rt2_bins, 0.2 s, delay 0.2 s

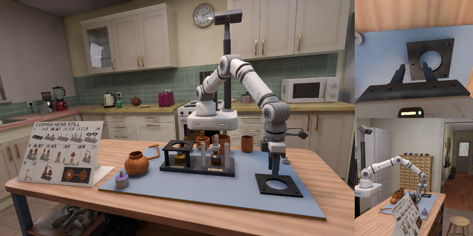R 659 338 46, 0 0 -100, 100 4 0, 47. Base. Camera 1360 196 402, -93 -30 -20, -29 95 -7

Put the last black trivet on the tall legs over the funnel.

0 128 128 125 128 128 128 146 128 128 128
